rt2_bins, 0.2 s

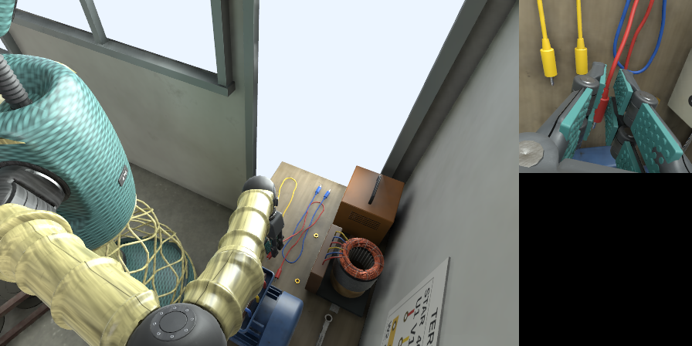R 632 -108 840, 22 -16 -96, 80 -54 27, 12. Camera 582 -553 1709, 0 64 -76, 100 2 2

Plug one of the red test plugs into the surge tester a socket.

0 142 159 143 138 127 164 255
